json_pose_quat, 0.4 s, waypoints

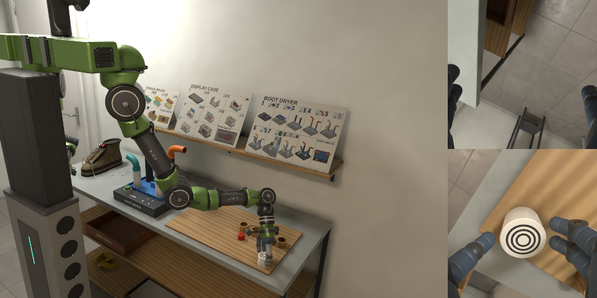R 395 -605 853, 3 3 -100, 74 67 4, 57, tips 0 -38 145, 12 36 146, -12 36 146. L 230 477 928, 21 38 -90, -94 -18 -29, 126, tips 0 75 145, 12 -74 147, -12 -74 147. Base. Camera -609 -1021 1700, 80 50 -35, 54 -84 4
{"right": {"position": [0.395, -0.605, 0.853], "rotation": [0.007, 0.408, 0.913, 0.018], "gripper": 0.057, "thumb": [0.000, -0.038, 0.145], "index": [0.012, 0.036, 0.146], "middle": [-0.012, 0.036, 0.146]}, "left": {"position": [0.230, 0.477, 0.928], "rotation": [0.220, -0.768, 0.600, 0.037], "gripper": 0.126, "thumb": [0.000, 0.075, 0.145], "index": [0.012, -0.074, 0.147], "middle": [-0.012, -0.074, 0.147]}, "base": [0.000, 0.000, 0.000]}

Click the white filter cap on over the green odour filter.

{"right": {"position": [0.396, -0.604, 0.850], "rotation": [0.008, 0.407, 0.913, 0.018], "gripper": 0.058, "index": [0.012, 0.037, 0.146], "middle": [-0.012, 0.037, 0.146]}}
